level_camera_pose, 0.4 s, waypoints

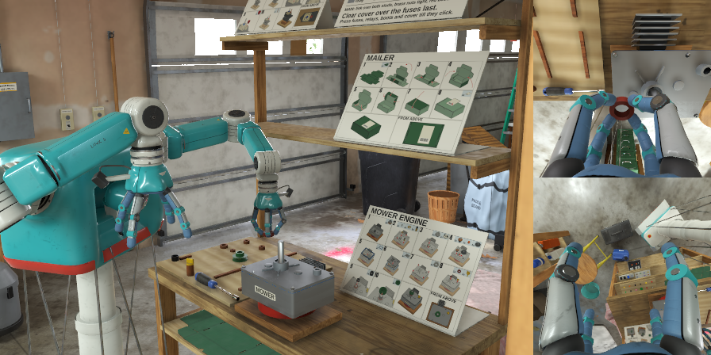R -220 307 981, 1 100 0, 32 -1 95, 126, tips 0 -73 123, 72 0 123, 0 72 123, -72 0 123. L -3 509 1583, 0 100 0, 100 0 -8, 28, tips 0 20 122, 20 0 123, 0 -21 123, -21 0 123. Base. Camera 751, 0 21 98, 100 2 0
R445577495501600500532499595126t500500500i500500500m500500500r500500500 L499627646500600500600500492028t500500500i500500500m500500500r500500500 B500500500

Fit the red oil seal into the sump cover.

R445577495500600500532500595126 L507624631500600501600500492013t500489495i484500492m500516493r516500492
